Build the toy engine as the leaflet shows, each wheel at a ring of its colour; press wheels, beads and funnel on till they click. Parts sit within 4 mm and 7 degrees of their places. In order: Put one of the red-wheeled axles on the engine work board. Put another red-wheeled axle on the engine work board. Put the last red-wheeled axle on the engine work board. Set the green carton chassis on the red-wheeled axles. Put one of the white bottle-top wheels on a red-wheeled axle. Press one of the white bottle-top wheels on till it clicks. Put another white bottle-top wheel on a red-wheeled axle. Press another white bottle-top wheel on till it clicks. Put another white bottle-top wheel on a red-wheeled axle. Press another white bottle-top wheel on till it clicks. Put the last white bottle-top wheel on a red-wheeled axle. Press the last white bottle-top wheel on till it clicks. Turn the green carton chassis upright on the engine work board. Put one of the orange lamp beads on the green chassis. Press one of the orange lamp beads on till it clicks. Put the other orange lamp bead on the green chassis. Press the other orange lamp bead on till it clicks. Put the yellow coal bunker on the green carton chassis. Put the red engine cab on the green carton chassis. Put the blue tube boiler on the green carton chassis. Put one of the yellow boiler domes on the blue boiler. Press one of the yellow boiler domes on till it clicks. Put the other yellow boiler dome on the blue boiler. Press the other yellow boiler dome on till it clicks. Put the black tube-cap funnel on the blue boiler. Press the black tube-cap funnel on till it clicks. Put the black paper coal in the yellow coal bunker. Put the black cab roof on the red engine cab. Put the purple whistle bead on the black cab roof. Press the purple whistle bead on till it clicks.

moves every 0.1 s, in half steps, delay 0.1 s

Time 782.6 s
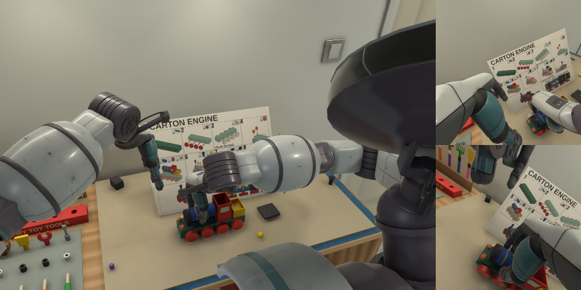C535 R488686433499600500465500594047t521522653i534590655m509590655e609641440 L460651429527596490522483404055t521497654i521397653m508446593e396616309

Rt501496500 Lt500491498i503509484
Lt501490493i503509489
Lt502489486i502509495
Rt500501500 Lt502489482i501509499
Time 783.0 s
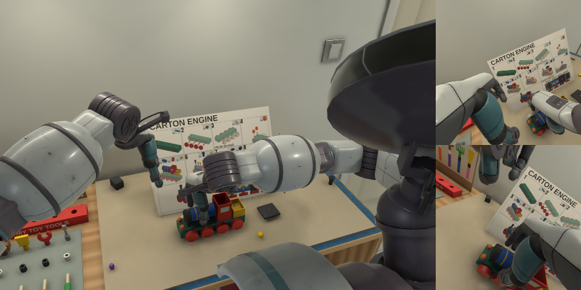C535 R488686433499600500465500594060t522517653i534598655m509598655e609641440 L460651429527596490522483404034t523483647i525411635m508446593e396616309

Lt501490486i500505500
Lt500491493i500503500
Lt500490498
Lt500503503
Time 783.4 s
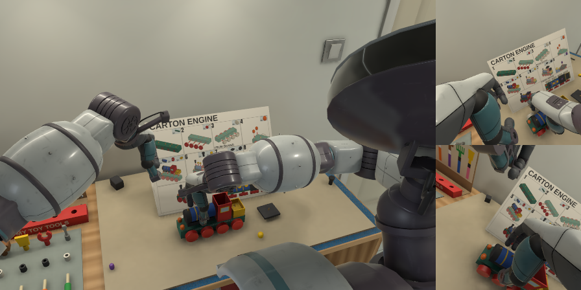C535 R488686433499600500465500594060t522518653i534598655m509598655e609641440 L460651429527596490522483404021t524473634i525416635m508446593e396616309

Lt501502501i501504499m500500498
Lt500500499i500501500m500499500
Lt500494498
Lt500497498m500500501
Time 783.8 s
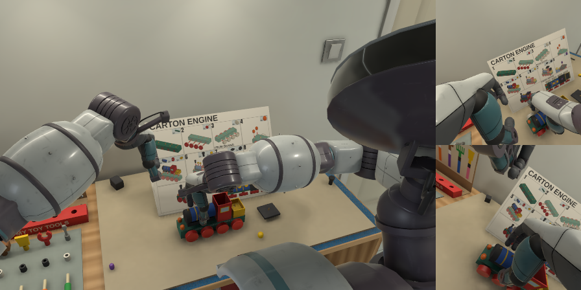C535 R488686433499600500465500594060t522518653i534598655m509598655e609641440 L460651429527596490522483404018t524470634i526418635m508445592e396616309

Lt500498499i500502500m500500499
R500490500 Li500499500m500500501
R500478500 L502500499i500500499
R504462502500498500500 L512504500500504500500t500498500i500499500
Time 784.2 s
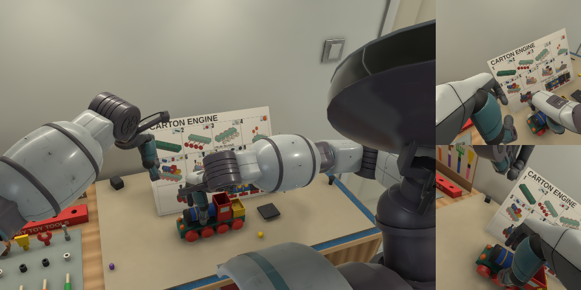C535 R488685433499600500465500594060t522518653i534598655m509598655e608641440 L460651429527596490522483404016t524468633i526418635m508446592e396616309

R512452505e510470510 L526512501503510501500
R535450513500496500500e536466512 L547520501504516502500
R558454522500492500500e567470508 L566528499506522503500
R581458532498490501500e599472504 L587534499509528504500
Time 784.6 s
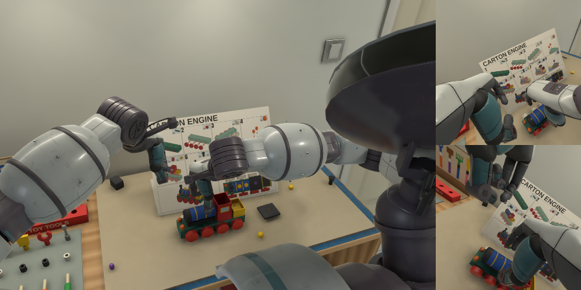C535 R492675435499600500463499593060t522518653i534598655m509598655e612636442 L466654429526596489514485402015t524467633i526417635m508445593e396618311

R594462536497488502500e618474497 L601540500510534506500
R601464540498488501500e626474491 L608546501510536506500
R601464540498488501500e625474482 L608546501510536506500
R600464538498488501500e626472475 L606546500512536505500
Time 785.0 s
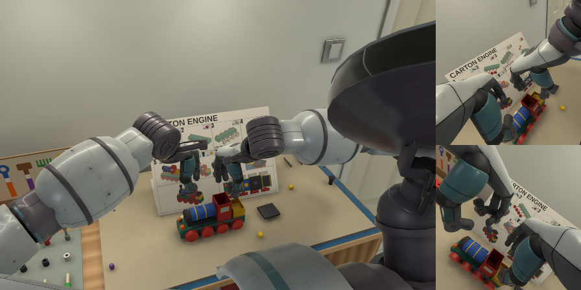C535 R512667442498600500455499589060t522518653i534598655m509598655e635630441 L488663429519598491490493401015t524467633i526417635m508445593e399623320

R600466538498488501500e625470468 L607546499512538505500
R601466540498488501500 L607546499512538505500
R601464540497488502500 L607546499512536505500
R601464540497488502500 L601550500510536506500e535536561
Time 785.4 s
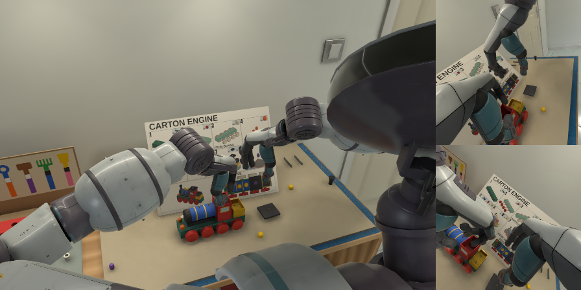C535 R536659451497600498446500584060t522518653i534598655m509598655e667623432 L513674429512599495460501408015t524467633i526417635m508445593e406634336

R598464539498488501500 L593556498510536506500e536534555
R598464539498488501500 L575566499512536505500e528536537
R598464539498488501500 L555576499512536505500
R595466538498488501500 L531578498509530504500
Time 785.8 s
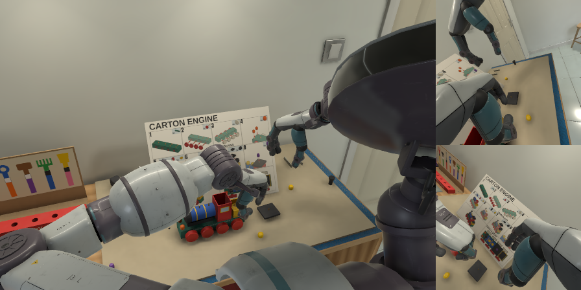C535 R555652458496600497439500579060t522518653i534598655m509598655e683618423 L528685429507600500439504421015t524467633i526417635m508445593e412639344

R589468535499488503500e570472442 L515574498508524502500
R569476528498492501500 L504562500505516502500
R545482518498494501500 L500544500503510501500
R521492509 L500524500502506499500
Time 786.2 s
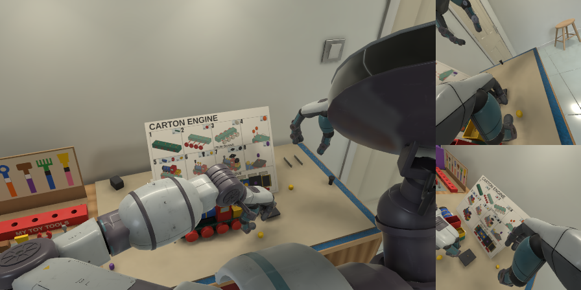C535 R571646464496600496433500574060t521518653i534598655m509598655e698613411 L531699429505600504427506432015t524467633i526417635m508445593e415646345

L498512501
L500502500500500500500
hold
hold
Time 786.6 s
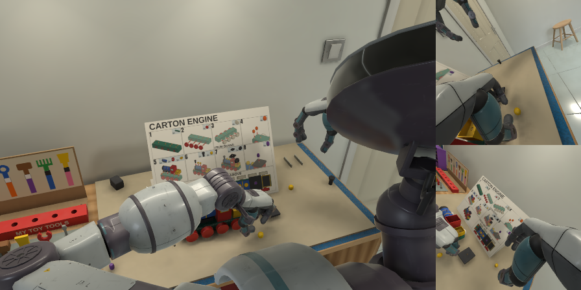C535 R573645465495600496432500574060t521518653i534598655m509598655e699613409 L531702429506600504426507433015t524467633i526417635m508445593e415647344

L500500500
L500502500
L501506497
L502512495
L506518490
